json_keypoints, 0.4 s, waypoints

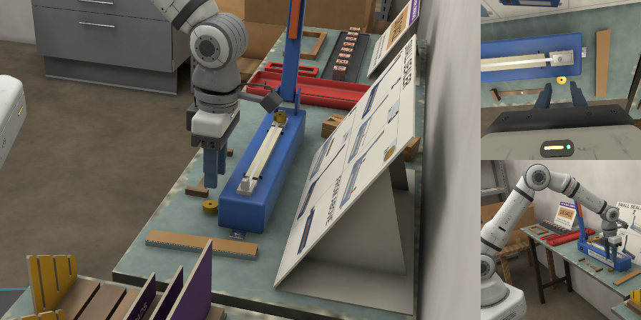R 567 -286 74, -1 1 -100, -34 -94 -1, 36. Base. Camera 506 -1198 592, 10 88 -47, 100 -9 4
{"arm": {"points": [567.7, -288.0, 193.7, 576.6, -260.0, 74.0, 557.3, -312.7, 73.4]}, "base": [0.0, 0.0, 0.000]}

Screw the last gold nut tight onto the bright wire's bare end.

{"arm": {"points": [567.6, -287.5, 186.7, 576.4, -259.8, 66.9, 557.3, -312.7, 66.5]}, "base": [-0.1, 0.0, 0.000]}
